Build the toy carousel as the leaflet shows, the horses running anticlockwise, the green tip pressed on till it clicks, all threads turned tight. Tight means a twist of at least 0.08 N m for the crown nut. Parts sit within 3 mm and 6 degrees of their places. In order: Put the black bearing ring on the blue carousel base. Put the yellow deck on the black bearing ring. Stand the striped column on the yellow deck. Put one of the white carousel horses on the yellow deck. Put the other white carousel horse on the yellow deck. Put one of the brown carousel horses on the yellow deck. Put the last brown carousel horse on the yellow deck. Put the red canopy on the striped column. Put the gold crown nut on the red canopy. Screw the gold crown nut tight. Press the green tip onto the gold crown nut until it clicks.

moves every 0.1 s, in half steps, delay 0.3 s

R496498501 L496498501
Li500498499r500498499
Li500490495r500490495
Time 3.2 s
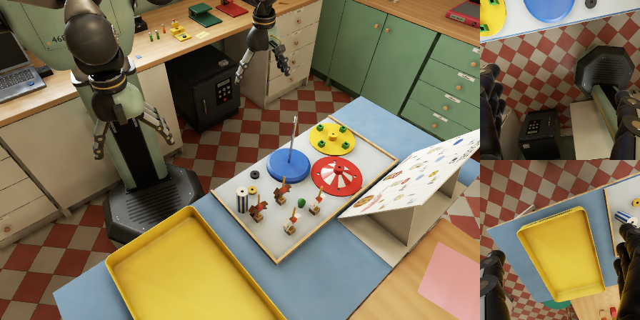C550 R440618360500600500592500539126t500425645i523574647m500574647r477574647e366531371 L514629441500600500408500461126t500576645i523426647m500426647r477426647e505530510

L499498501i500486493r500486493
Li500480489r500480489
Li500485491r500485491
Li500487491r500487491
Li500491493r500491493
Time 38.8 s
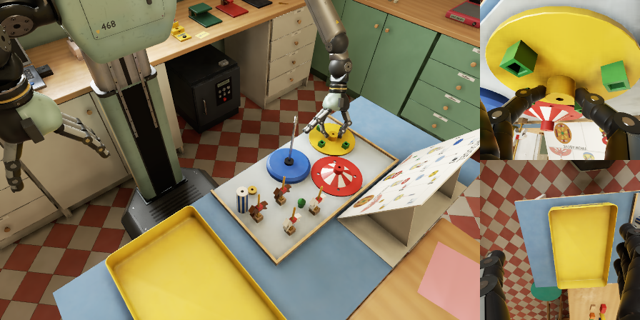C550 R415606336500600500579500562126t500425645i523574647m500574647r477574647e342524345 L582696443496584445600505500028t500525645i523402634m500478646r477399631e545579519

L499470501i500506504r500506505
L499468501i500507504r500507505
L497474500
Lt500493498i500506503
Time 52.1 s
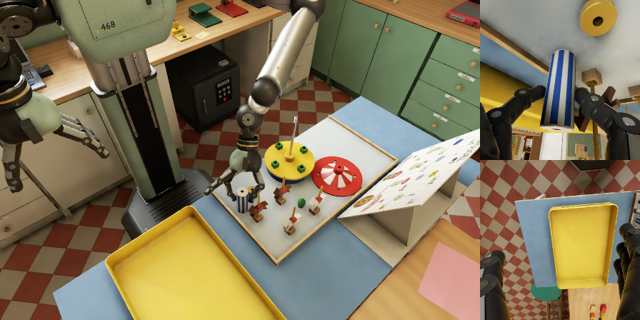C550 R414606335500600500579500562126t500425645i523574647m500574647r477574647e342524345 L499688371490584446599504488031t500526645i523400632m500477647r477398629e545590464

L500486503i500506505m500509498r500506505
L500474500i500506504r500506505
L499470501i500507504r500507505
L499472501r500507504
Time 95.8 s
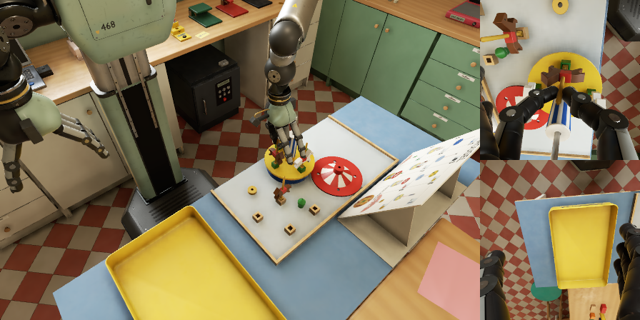C550 R414606335500600500579500562126t500425645i523574647m500574647r477574647e342524345 L526664403506599491449511585002t500511645i523413640m500491648r477413640e550562470

Lt500505499i500499499m500495499r500499499
Lt500507499i500492495m500492499r500492495
Lt500506500i500489493m500494500r500489493
Lt500503500i500489492m500496500r500489492
Li500493494m500499500r500492494
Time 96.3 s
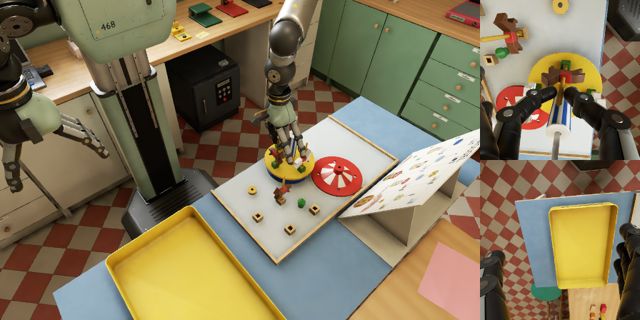C550 R414606335500600500579500562126t500425645i523574647m500574647r477574647e342524345 L526664403506599491449511585011t500515645i523411639m500486647r477411639e550562470

Li500496496
L499490501i500498498
L499476501r500496496
L499464501500504500500
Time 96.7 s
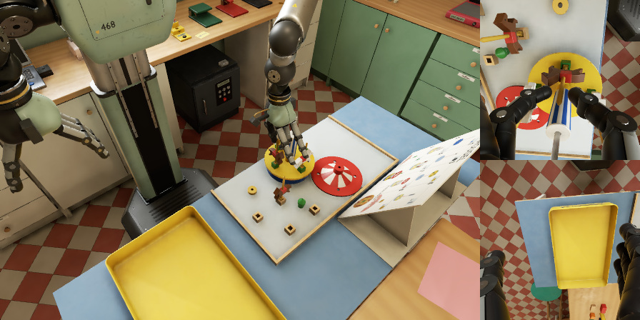C550 R414606335500600500579500562126t500425645i523574647m500574647r477574647e342524345 L526664403506599491449511585017t500518645i523403634m500483647r477401632e550562470

L500458500500512500500
L500458489501528499500r500497498e494470491
L502462473506548497500e489466469
L503470460509562497500r500497497
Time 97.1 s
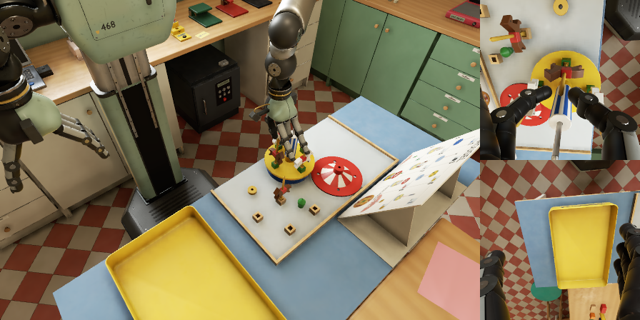C550 R414606335500600500579500562126t500425645i523574647m500574647r477574647e342524345 L526657403505599491453511587017t500518645i523404635m500483647r477401632e550558472

L505478451509568497500
L505490445507570499500
L506502443506572500500e476490436
L506516446506572500500e474496433
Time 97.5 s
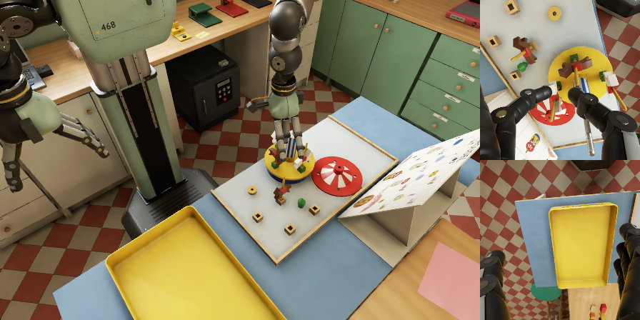C550 R414606335500600500579500562126t500425645i523574647m500574647r477574647e342524345 L527651395504600494494506600017t500518645i523404635m500483647r477398629e547553463

L506528446504570499500e474506436
L506538452503566500500e471514436
L506542460504562501500
L504536473503550500500
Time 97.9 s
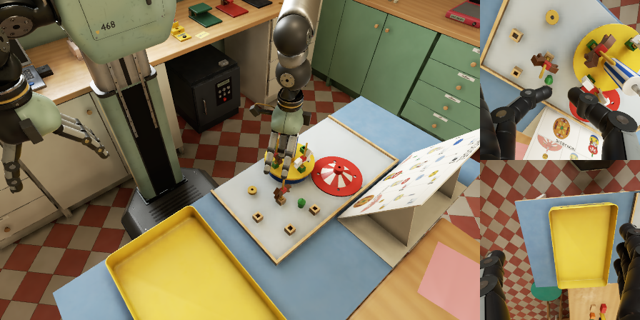C550 R414606335500600500579500562126t500425645i523574647m500574647r477574647e342524345 L528654382501600498546502589017t500518645i523404635m500483647r477397629e542552450

L500526486500536500500
L500516497500522500500
hold
hold
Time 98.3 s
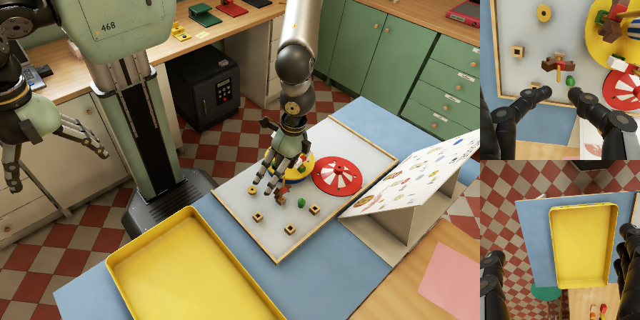C550 R414606335500600500579500562126t500425645i523574647m500574647r477574647e342524345 L529662375500600500576500565017t500518645i523404635m500483647r477397629e537555441

hold
hold
L499516501
L499532501
L497538503
